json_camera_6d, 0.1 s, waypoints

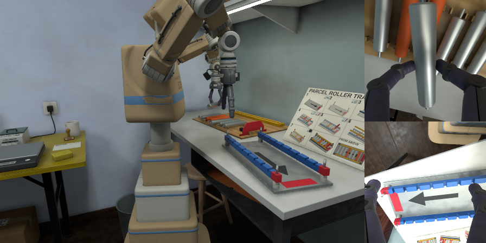R 164 -43 900, 3 97 25, -3 -24 97, 126, tips 0 -74 146, 0 74 147. L 224 -118 1640, 5 97 23, 72 13 -68, 25, tips 0 21 145, 0 -20 146. Base. Camera 428, -3 -97 -24
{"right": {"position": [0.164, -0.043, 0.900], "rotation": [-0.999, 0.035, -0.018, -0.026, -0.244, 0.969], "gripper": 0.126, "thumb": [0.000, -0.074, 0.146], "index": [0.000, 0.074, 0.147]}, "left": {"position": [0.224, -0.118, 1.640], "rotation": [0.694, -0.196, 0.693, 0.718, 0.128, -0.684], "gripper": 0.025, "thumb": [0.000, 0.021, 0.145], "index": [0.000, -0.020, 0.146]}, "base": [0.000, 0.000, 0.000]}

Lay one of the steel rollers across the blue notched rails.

{"right": {"position": [0.164, -0.043, 0.900], "rotation": [-0.999, 0.036, -0.018, -0.026, -0.241, 0.970], "gripper": 0.126, "thumb": [0.000, -0.074, 0.146], "index": [0.000, 0.074, 0.147]}, "left": {"position": [0.240, -0.103, 1.581], "rotation": [0.593, -0.206, 0.778, 0.805, 0.117, -0.582], "gripper": 0.011, "thumb": [0.000, 0.003, 0.139], "index": [0.000, 0.007, 0.134]}, "base": [0.000, 0.001, 0.001]}
